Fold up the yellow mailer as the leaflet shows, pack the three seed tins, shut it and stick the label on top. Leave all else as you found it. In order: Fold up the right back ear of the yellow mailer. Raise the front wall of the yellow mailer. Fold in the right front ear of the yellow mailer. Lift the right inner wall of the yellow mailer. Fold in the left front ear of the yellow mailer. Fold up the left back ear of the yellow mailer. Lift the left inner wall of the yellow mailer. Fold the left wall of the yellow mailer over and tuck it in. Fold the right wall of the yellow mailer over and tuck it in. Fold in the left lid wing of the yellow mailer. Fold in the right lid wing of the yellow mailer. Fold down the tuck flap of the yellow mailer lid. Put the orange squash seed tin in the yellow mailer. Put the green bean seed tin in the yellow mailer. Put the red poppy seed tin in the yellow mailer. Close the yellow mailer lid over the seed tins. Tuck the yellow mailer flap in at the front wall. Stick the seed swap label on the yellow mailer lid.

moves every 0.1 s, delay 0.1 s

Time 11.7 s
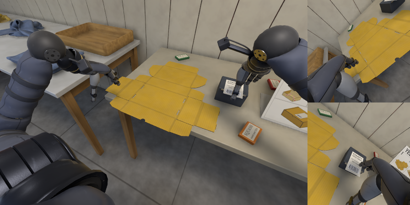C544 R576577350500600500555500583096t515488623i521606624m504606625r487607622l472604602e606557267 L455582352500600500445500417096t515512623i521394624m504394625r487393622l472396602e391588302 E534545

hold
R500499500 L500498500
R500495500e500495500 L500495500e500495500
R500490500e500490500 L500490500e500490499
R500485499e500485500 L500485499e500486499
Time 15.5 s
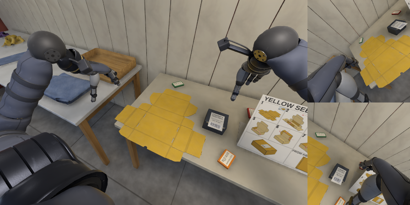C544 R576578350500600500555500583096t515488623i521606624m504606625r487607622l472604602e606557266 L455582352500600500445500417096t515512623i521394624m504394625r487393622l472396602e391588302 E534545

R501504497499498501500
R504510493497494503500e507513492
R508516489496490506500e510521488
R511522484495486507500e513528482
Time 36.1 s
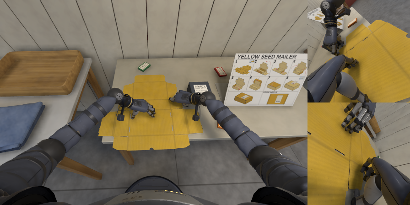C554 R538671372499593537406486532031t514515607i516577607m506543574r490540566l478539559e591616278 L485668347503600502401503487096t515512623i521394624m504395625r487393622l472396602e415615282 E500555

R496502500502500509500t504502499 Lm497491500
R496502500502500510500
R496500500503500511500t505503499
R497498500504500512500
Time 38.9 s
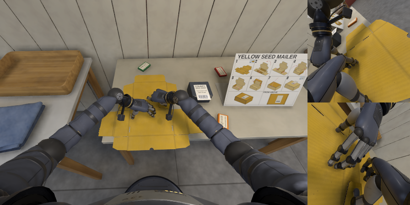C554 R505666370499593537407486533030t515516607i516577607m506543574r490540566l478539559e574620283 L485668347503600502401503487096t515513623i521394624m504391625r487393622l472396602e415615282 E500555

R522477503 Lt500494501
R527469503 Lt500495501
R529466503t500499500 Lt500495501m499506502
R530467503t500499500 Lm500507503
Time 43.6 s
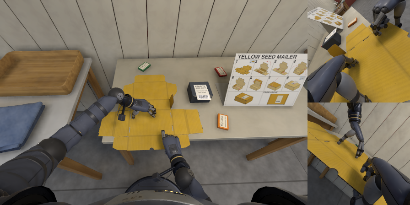C555 R514669312487587548479450584031t516515607i516577607m506543574r490540566l478539559e566623202 L486668346503600502401503487096t515511623i521394624m504394625r487393622l472396602e415615282 E500555

R499469524t499502499 Lm500511502
R498475532499500499500 Lt500496500
R498483538497500499500t499503498 Lm501511502
R498493540496500499500t499504498
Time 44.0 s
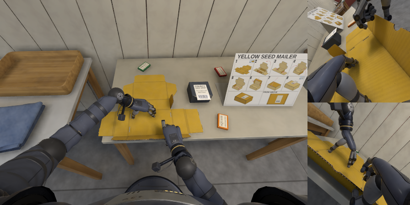C554 R514658319487586549478449584032t517514608i516577607m506543574r490540566l478539559e573627213 L486668347503600502401503487096t515511623i521394624m503394625r487393622l472396602e415615283 E500555

R498503539495499499500 Lt500496501
R498512534494499499500t498503498 Lm502512503
R499515527494500498500
R500510516
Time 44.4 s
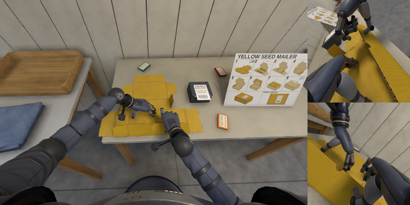C554 R513657335489590542477456587029t516517606i516577607m506543574r490540566l478539559e574631231 L486668347503600502401503487096t515512622i521394624m503394625r487393622l472396602e415615282 E500555

Rt499500500
Lm502511502
R501502498496500499500
R501495481488500497500t499499500
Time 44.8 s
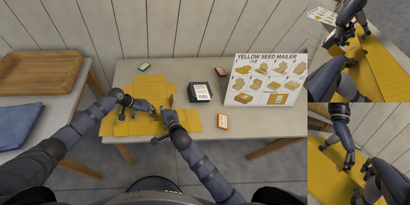C554 R512659338490591540477459588028t516517606i516577607m506543574r490540566l478539559e573631235 L486668347503600502401503486096t515511622i521394624m503394625r487393622l472396602e415615282 E500555

R501487464482500496500e507499498
R501479458484500496500e504499493 Lt500495501
R501477464490500497500
R500487481t501499500
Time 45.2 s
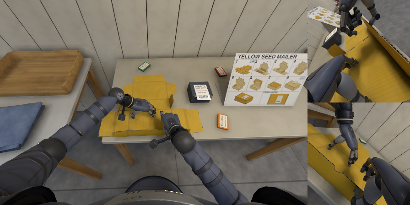C555 R513653324494598521476478595029t515517607i516577607m506543574r490540566l478539559e575631233 L486668347503600502401503486096t516512622i521394624m504394625r487393622l472396602e415615282 E500555

Lm502511502
hold
hold
R500500501499500500500 Lt499496501
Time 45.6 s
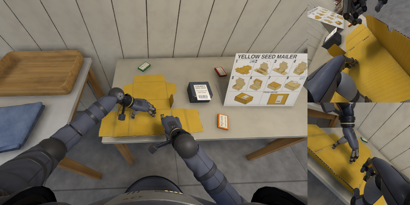C555 R514649319495598518476482595029t516516607i516577607m506543574r490540566l478539559e575631231 L486668347502600502401503486096t516511622i521394624m504394625r487393622l472396602e415615282 E500555

hold
hold
Lt499495501
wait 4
R519493500497487498500t500498501i499502501 Lm501511503
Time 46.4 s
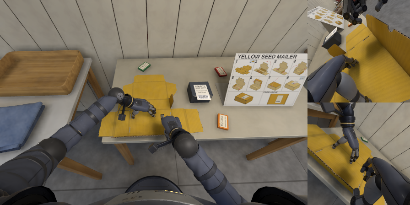C555 R514649319495598517476482595029t516516607i516577607m506543574r490540566l478539559e575631231 L486668347502600502401503486096t516511622i521394624m504394625r487393622l472396602e415615282 E500555

R539485498494474496500t500493509i499510513 Lt498495501
R547481498493470496500t500488516i499515518 Lt499496501
R547481498493469496500t497478514i500518513
R545481496493469496500t499479507i501513504
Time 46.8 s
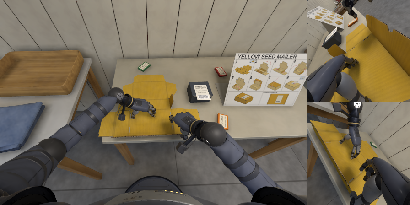C555 R529643317497600508442491581047t516506620i515592624m506543574r490540566l478539559e597623241 L485668347503600502401503486096t515511622i521394624m504394625r487393622l472396602e415615282 E500555

R545484494493470496500t502486501i501511499
R545496489495469498500t501494499
R543509483498470500500i500503499
R535519481499475500500
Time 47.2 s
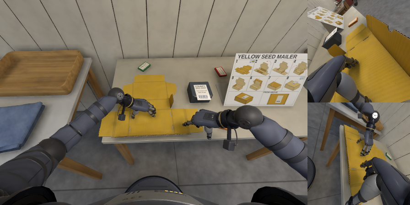C555 R549639312500600500411500546072t516488623i516606624m506543574r490540566l478539559e624598247 L486668347503600502401503486096t515511622i521394624m504394625r487393622l472396602e415615282 E500555

R524526483500480500500e510482489
R509536488499486500500 Lm502510502
R498543496499493500500
R492546508
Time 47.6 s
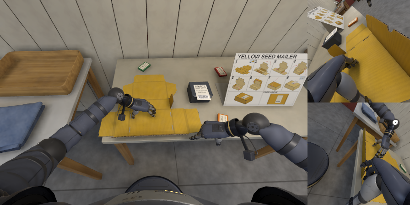C554 R557652305500600500402500521072t515488623i515606624m506543574r490540566l478539559e630589242 L486668347503600502401503486096t515511623i521394624m504394625r487393622l472396602e415615282 E500555

R491541518500499500500
R497521528
R503500534
R499492536500501500500
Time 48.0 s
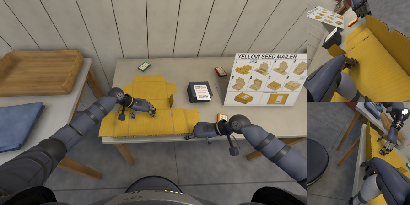C555 R555665314500600500402500520072t515488623i515606624m506543574r490540566l478539559e622602246 L486668347503600502401503486096t515511623i521394624m504394625r487393622l472396602e415615282 E500555

R490493536500502500500
R480496531500504500500
R472498524500505499500
R467499513500505499500
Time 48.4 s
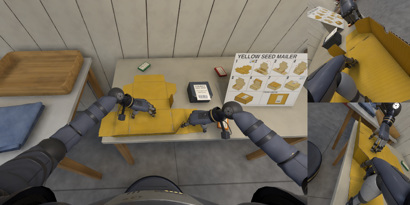C555 R549663327500600500403500524071t515488623i516605624m506543574r490540566l478539559e615607257 L486668347503600502401503486096t515511623i521394624m504394625r487393622l472396602e415615282 E500555

R464500503500504500500i499502499
R465502493500504500500i499502499
R468504485500505500500i499503499
R475506480500505500500
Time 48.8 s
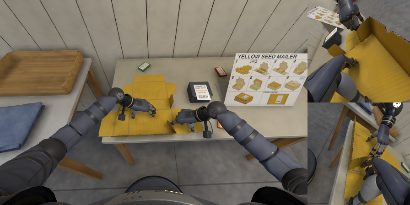C555 R535663326500600500405500530071t515488623i515605624m506543574r490540566l478539559e607613261 L486668347503600502401503486096t515511623i521394624m504394625r487393622l472396602e415615282 E500555

R483506481500504500500
R491504488500503501500i501501499
R499502499500501500500
R511497514500497500500 Lt498495501
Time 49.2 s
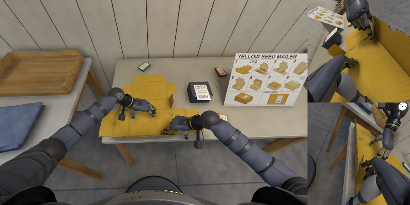C554 R528664320500600500407500536072t515488623i514606623m506543574r490540566l478539559e605616256 L486668347503600502401503486096t515511623i521394624m504394625r487393622l472396602e415615282 E500555

R523493524500495500500i501500500
R534493522500495500500i501497501e513487509
R540494515499495500500
R539489510499494500500i500499501 Lm501510502
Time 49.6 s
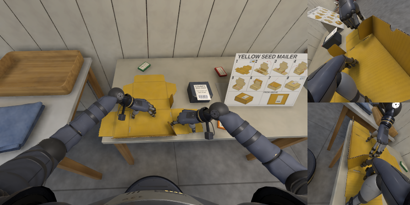C555 R540662327500600500404500529072t515488623i515605623m506543574r490540566l478539559e609612259 L486668347503600502401503486096t515511623i521394624m504394625r487393622l472396602e415615282 E500555

R535482509500494500500
R529473512500494500500
R523469514499494500500
R513480511
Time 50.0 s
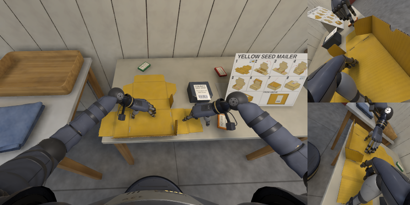C554 R553653331500600500402500521072t515488623i515605624m506543574r490540566l478539559e617604261 L486668347502600502401503486096t515511623i521394624m504394625r487393622l472396602e415615282 E500555

R503494505
hold
Lm502510502
hold
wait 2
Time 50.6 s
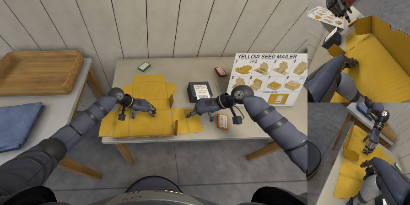C555 R556648333500600500402500519072t515488623i515605624m506543574r490540566l478539559e618602263 L486668347502600502401503486096t515511623i521394624m504394625r487393622l472396602e415615282 E500555

hold
R499500502
Lt499496501
hold
hold
hold
hold
Lm502510503
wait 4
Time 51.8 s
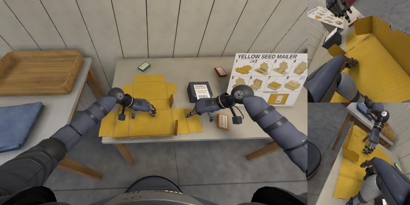C555 R556648333500600500402500519072t515488623i515605624m506543574r490540566l478539559e618602263 L486668347503600502401503486096t515511623i521394624m504394625r487393622l472396602e415615282 E500555

hold
R501504504500499500500t500511502i500489502
R503507507500498501500t500516501i500483498
R504508509500497501500t500515498i500485496
R504508509500497501500t500510493i500488487
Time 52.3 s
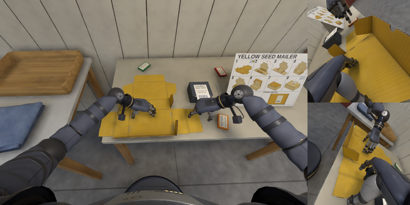C554 R557649334499600500401499517057t515497625i515594625m506543574r490540566l478539559e617602264 L486668347503600502401503486096t515511623i521394624m504393625r487393622l472396602e415615282 E500555

R503508508500498501500t500510487i500489485
R504508508500498501500t501510485i500496492
R504508508500497501500t500505491i501497495
R503508508500497501500t499502498i500499500
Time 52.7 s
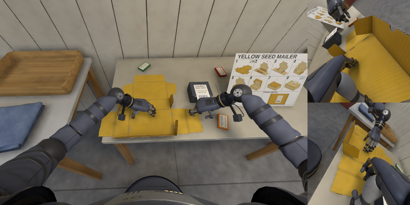C555 R559652338497600500401497513034t516513612i515579610m506543574r490540566l478539559e615603266 L486668347503600502401503486096t515510623i521394624m504393625r487393622l472396602e415615282 E500555

R503508508500498501500t500506500i501493498m500500499r500500498l501500499
R504508509500498501500t500503499i500498500m501500500r500500499l501500500
R504507509500498501500t501507497i501495498m500500498r500500498l500500498 Lm501511502
R504507508500498501500t501498498i500503499m500500501r500500501l500500501
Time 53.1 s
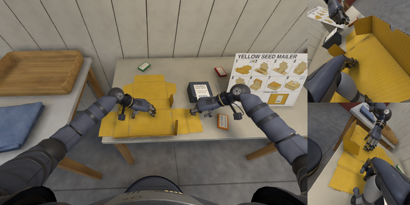C555 R560656341495600500401495509026t516518608i516575608m507543574r490540565l479539559e613604269 L486668347503600502401503486096t515510623i521394624m504393625r487393622l472396602e415615282 E500555

R504508508500497501500t500497499 Lt498497500
R503510509500497502500
R504519510500497505500
R505530510500496507500
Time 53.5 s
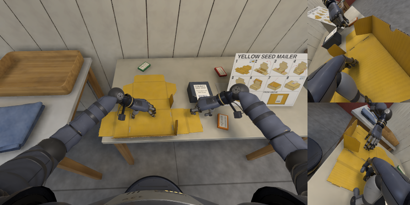C554 R562659344493600500400493505029t516517607i516577607m506543574r490540566l479539560e611605272 L486668347502600502401503486096t515511623i521394624m504393625r487393622l472396602e415615282 E500555

R502532507500497505500
R497528503
R492516501
R490506501
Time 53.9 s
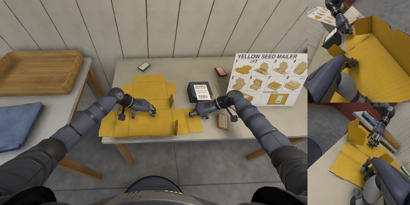C555 R562671346486599500401486501029t516516607i516577607m506543574r490540566l479539560e604609275 L486668347503600502401503486096t515511622i521394624m504394625r487393622l472396602e415615282 E500555

R489504500
R491504500 Lm502511502
R494504501t501500500
Lt499496501
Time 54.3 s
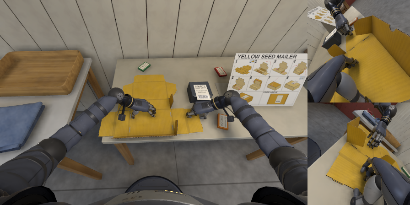C554 R559671346487599500401487501030t516515607i516577607m506543574r490540566l479539560e603610275 L486668347502600502401503486096t515511622i521394624m504394625r487393622l472396602e415615282 E500555

hold
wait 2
R497503500500500505500 Lm503510503
R497502500500500509500 Lt500496501
R497502500500500510500t500502500
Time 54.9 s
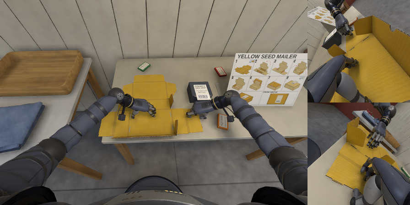C554 R558671346484599501401484501031t516515607i516577607m506543574r490540566l479539560e603610275 L486668347503600502401503486096t515512622i521394624m504394625r487393622l472396602e415615282 E500555

R496501500500500510500
R497499500499499512500 Lm502510502
R498496500499499514500t500503499
R497492501499500514500
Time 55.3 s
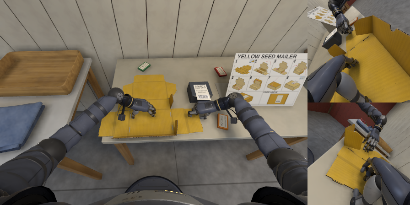C554 R558670346470595501405470501031t516515607i516577607m506543574r490540566l479539560e601611275 L486668347503600502401503486096t515512622i521394624m504394625r487393622l472396602e415615282 E500555

R496489500500500513500 Lm502509502
R494486500500500510500
R491484500499499508500t500504498
R487483501500499505500 Lt499496501
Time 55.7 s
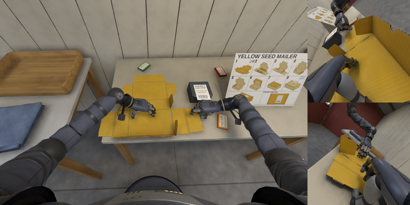C555 R558666346455589501411455501031t516515607i516577607m506543574r490540566l479539560e600612274 L485668347503600502401503486096t516512622i521394624m505394625r487393622l472396602e414615282 E500555

R484483501
R482485500 Lm501507503
R484485501t500498501 Lm501506503
R481486500
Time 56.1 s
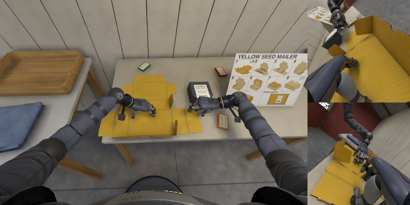C555 R554658346450587501413450500027t516519606i516577607m506543574r490540566l479539560e601612273 L486668347503600502401503486096t515512622i521394624m505395625r487393622l472396602e415615282 E500555

R478489499499500500500e500501498 L498515497t499496501
R474495500499500498500e498501500 Lm500506502
R471501501500500496500
R471507501500500494500 Lm500505502
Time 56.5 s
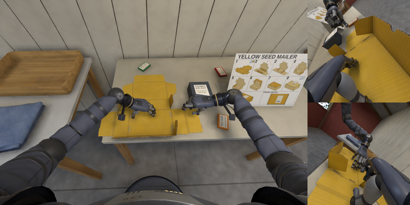C554 R543652345452588501412452501029t516517607i516577607m506543574r490540566l479539560e601613272 L486668347503600502401503486096t515511623i521394624m505395626r487393622l472396602e415615282 E500555

R478509501500500493500 L497515497m500504502
R503505502500500497500
R530502503500500502500 Lt500497500
R540510503500501505500 Lm500504501
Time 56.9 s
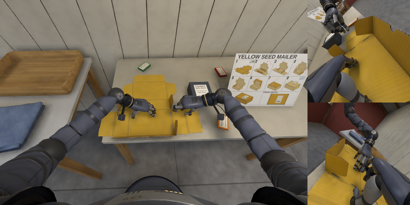C554 R535655344459591501409459500029t516517607i516577607m506543574r490540566l479539560e599614273 L486668347503600502401503486096t515511623i521394624m504395626r487393622l472396602e415615282 E500555

R533520503499500506500 L497515497m500503501
R510526503499500505500
R488523502
R480505501500499494500
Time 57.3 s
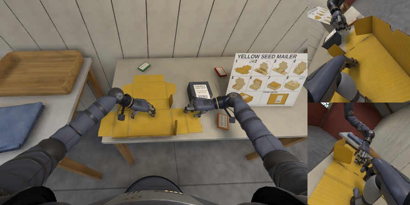C554 R548660345452588501412452501029t516517607i516577607m506543574r490540566l479539560e599614273 L485668347502600502401503487096t515511622i521394624m504395625r487393622l472396602e415615282 E500555

R482484501500500486500 Lm501503502
R481475501500500482500
R478477500499500480500
R475480501499500479500
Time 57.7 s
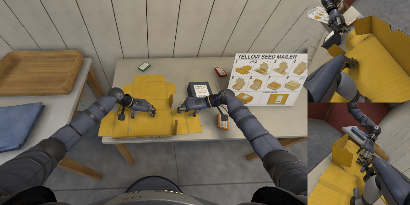C554 R540658345467594501406467501029t516517607i516577607m506543574r490540566l479539560e600613274 L485668347502600502401503487096t515511622i521394624m504394625r487393622l472396602e415615282 E500555

R473482501499500479500 Lm500503502
R470486500499500479500
R468492500499500478500 Lm500502502
R467497500499500479500 Lt501497501
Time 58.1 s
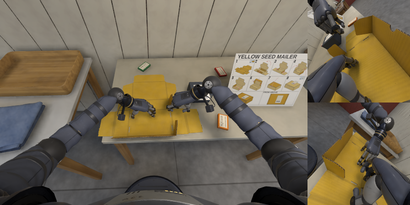C554 R529650344500600500400500501029t516517607i516577607m506543574r490540566l479539560e598608283 L485668347502600502401503487096t515511622i521394624m504394625r487393622l472396602e415615282 E500555

R473499501500500483500
R506499502500500500500
R541497504500500518500
R555492504500500522500 L499515497
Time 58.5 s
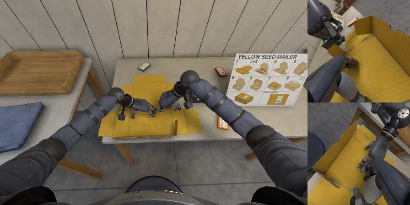C555 R523648344519598500402519501029t516517607i516578607m506543574r490540566l479539560e592607291 L486668347502600502401503487096t515510623i521394624m504394625r487393622l472396602e416615282 E500555

R549484504500500518500
R529469504500501510500
R511458503
R503471502 Lm500501502
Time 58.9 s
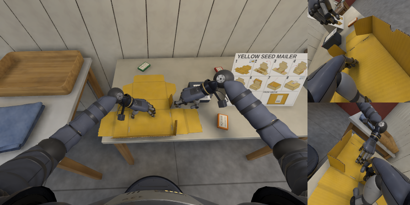C554 R539642345495600500400495501029t516517607i516578607m506543574r490540566l479539560e605604281 L485668347503600502401503487096t515511622i521394624m504395625r487393622l472396602e414615282 E500555

R501491502 Lm500501502
R500501502499499501500 Lm500501502
hold
R500502503500500500500
